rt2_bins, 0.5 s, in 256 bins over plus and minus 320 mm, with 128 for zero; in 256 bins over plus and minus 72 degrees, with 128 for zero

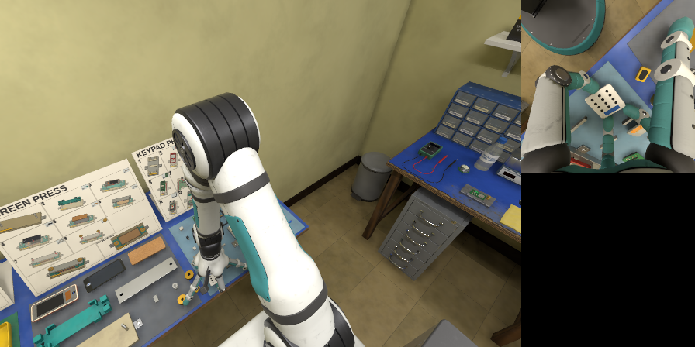R 412 33 6, 0 7 -100, 100 -7 -1, 49, tips 0 -34 136, 108 -35 133, 19 26 134, -18 25 134, -112 -37 130. Base. Camera 8 138 849, 58 -43 -69, -60 -80 0

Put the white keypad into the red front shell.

0 128 128 133 128 128 128 183 128 129 127 126 128 129 127 127 127 128 128 128 131 129 130 128 128 128
